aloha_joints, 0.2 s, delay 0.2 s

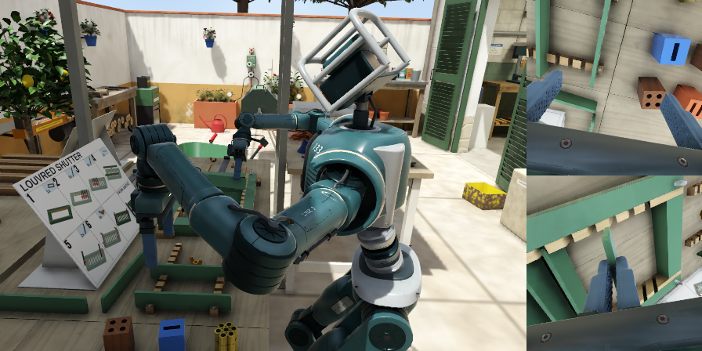R joints 89 65 -86 104 119 -75 22, 433 -214 117, -6 55 -83, -21 81 55, 7. L joints 103 78 -82 111 -80 108 -130, 375 383 186, 0 0 -100, -27 96 0, 110. Torso joints 352. Base. Camera 9 951 569, 25 -91 -34, -96 -28 3
[1.796, 1.364, -1.435, 1.938, -1.391, 1.885, -2.265, 1.00, 1.553, 1.132, -1.507, 1.810, 2.078, -1.310, 0.391, 0.06, 0.352, 0.000, 0.000, 0.000]

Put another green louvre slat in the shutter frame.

[1.796, 1.365, -1.435, 1.939, -1.391, 1.886, -2.264, 1.00, 1.477, 1.182, -1.539, 1.613, 2.218, -1.314, 0.099, 0.00, 0.352, 0.000, 0.000, 0.000]
